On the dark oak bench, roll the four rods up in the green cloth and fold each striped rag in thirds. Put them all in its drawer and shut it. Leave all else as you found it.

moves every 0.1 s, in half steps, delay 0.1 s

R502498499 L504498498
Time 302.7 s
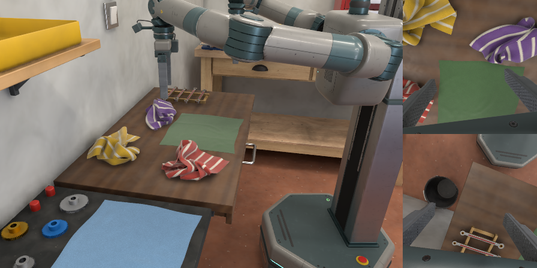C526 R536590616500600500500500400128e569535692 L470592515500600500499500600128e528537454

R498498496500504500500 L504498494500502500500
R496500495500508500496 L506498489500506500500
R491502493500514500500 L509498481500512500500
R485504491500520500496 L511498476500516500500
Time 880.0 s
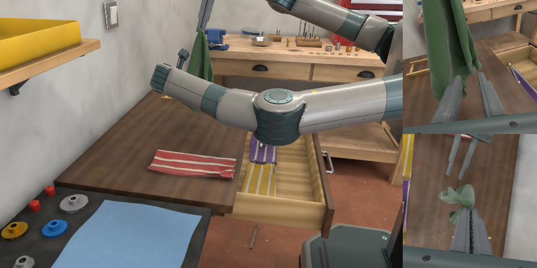C526 R498549543475596485405479523003e580523592 L499594520535541584592500462030e541569408

hold
hold
hold
hold
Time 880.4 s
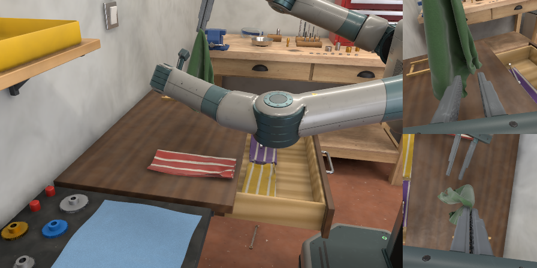C526 R498549543475596485405479523003e580523592 L499594520535541584592500462030e541570408

L504502505
L507504512
L511508521
L513510527
L515514531
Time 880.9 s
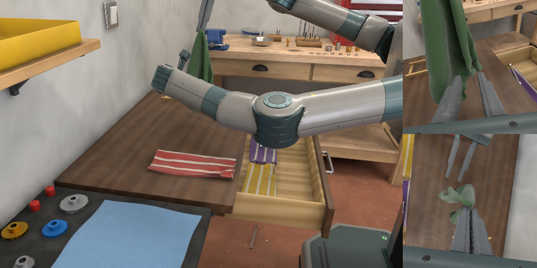C526 R498549543475596485405479523003e580523592 L500595523535541584592500462030e541571410

L516514532
L516514532e497508525
L515512531e499506522
L514510522e500504515
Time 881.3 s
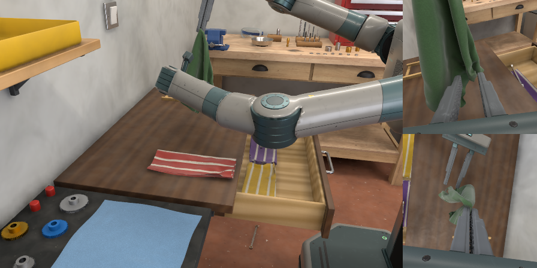C526 R498549543475596485405479523003e580523592 L502598528535541584592500462030e541572413

L511506517
hold
hold
hold
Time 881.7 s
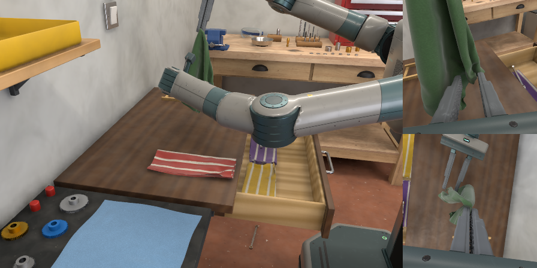C526 R498549543475596485405479523003e580523592 L503599531535541584592500462030e541573413

L503500501500500500492
hold
L503498501500500500493
hold
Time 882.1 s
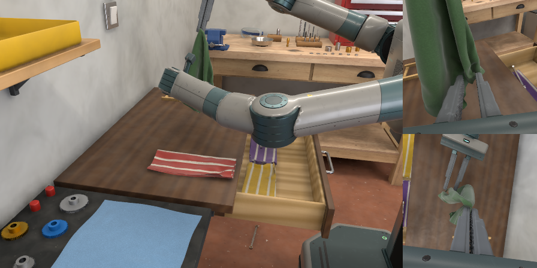C526 R498549543475596485405479523003e580523592 L503599531535541584592500462015e541573414

L502496499500500500494
hold
L502498499500500500497
hold
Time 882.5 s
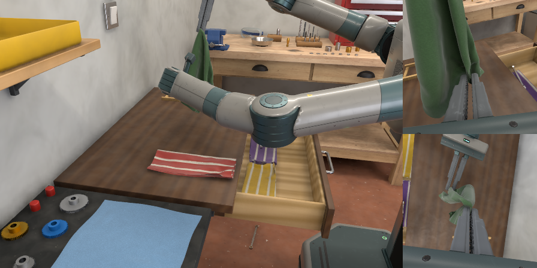C526 R498549543475596485405479523003e580523592 L503599531535541584592500462003e541573414

L502498499500500500506
hold
hold
hold
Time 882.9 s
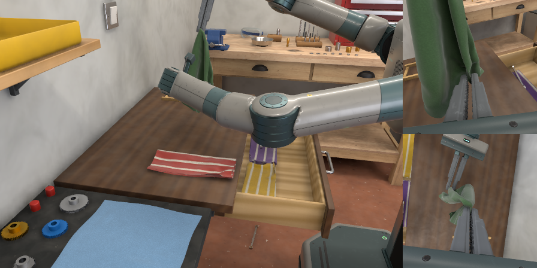C526 R498549543475596485405479523003e580523592 L503599531535541584592500462007e541573414

L503498501500500500495
hold
hold
hold
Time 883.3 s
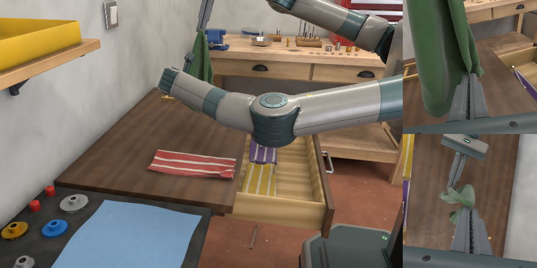C526 R498549543475596485405479523003e580523592 L503599531535541584592500462002e541573414

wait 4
R502498504 L500494496497500503500
R502500506 L497490493495498504500
R502500510501500502500 L495486487492498506500
R501500513 L493484483489498505500
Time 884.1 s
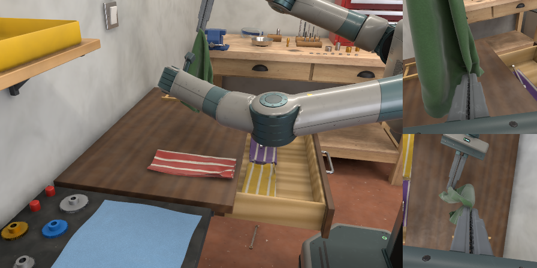C526 R498549544475596485405479523003e581523592 L502598530534542584593501462002e540571413

R501500517502500504500 L489480479487496505500
R501500517 L488478477486496508500
R501502519502500504500 L485476474484496509500
R500502522503500503500 L485472474482496510500
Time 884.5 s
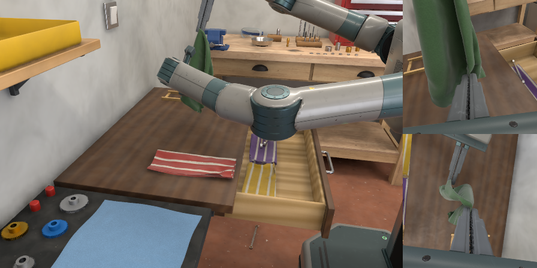C526 R498549547474595485405477523003e582523594 L500595527531549581593501464002e540565411

R499502524 L484472472482496510500
R499502524503502503500 L485470474480494510500
R499502524502502504500 L484470472481494512500e499446498
R499502524502502504500 L485470474481494512500e500442500
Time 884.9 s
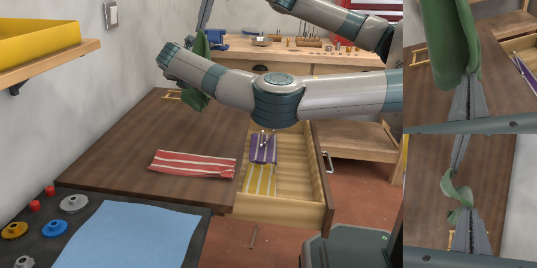C526 R497550550473595487406476523003e582524596 L498591523527558577594502466002e540559410

R499502524502500504500 L483470475481494512500
R499502522503500503500 L484470477479494511500
R498504520503500503500 L483470479479494511500
R498504520503500503500 L484470483481494512500
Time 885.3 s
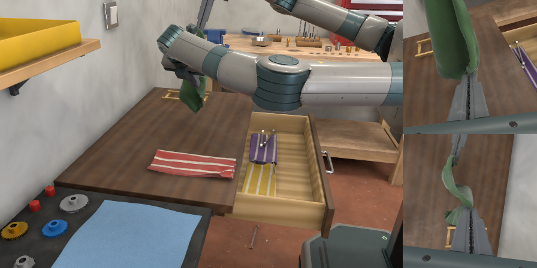C526 R497551554471595488406474523003e584524599 L494586518519569570595505469002e540547410

R498504520503500503500 L484472487481494512500
R497504519 L485470489481494512500
R495506519503502503500 L484470492479492513500
R495508519 L484468492480492515500
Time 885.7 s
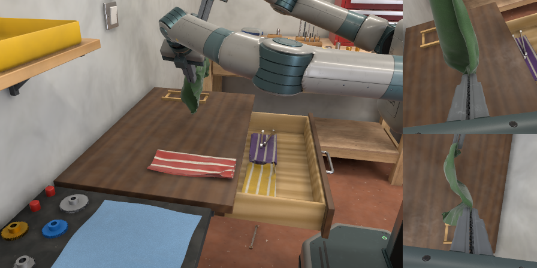C526 R496551557470595490407472522003e584525600 L492582516513576564595508471002e541541411

R493510520503500503500 L482466493478490516500
R493510518503500503500 L481466491477490518500
R493512518503500503500 L480466493477490518500
R493512520503502503500 L479464496477492518500
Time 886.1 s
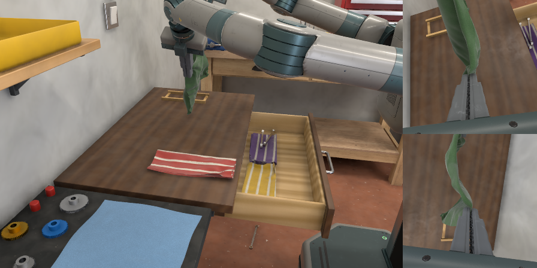C526 R494553561468594492407471522003e585526601 L488577515503584554596513475002e542533414

R493512520503502503500 L479464496477490518500e510446546
R491512519503500503500 L478464494477490518500e512448545
R493512518503500503500 L478464494477490518500e514452544
R492512516503500503500 L478464494479492517500e513458547
